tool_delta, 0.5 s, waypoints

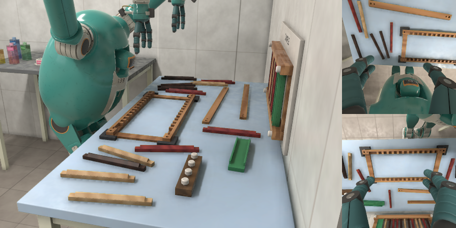R -102 186 1183, 0 100 0, 20 0 98, 107, tips 0 -63 146, 12 61 147, -12 61 147. L 30 144 1452, 0 100 0, -22 0 -97, 107, tips 0 63 146, 12 -61 147, -12 -61 147. Base. Camera 458, 0 35 94, 100 -1 0

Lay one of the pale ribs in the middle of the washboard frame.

R495467520500499468467t500514500i500478500m500478500 L531446547500500496469t500487500i500521500m500521500
